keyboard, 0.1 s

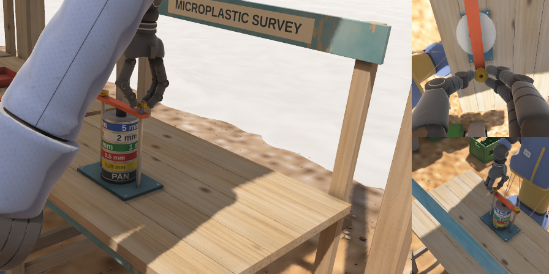R -138 380 1230, 0 100 0, 82 0 57, 21, tips 0 -23 176, 15 20 178, -15 21 178. Base. Camera 652, 3 36 93, 100 -9 0

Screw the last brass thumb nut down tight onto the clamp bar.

> f2 w1 x15
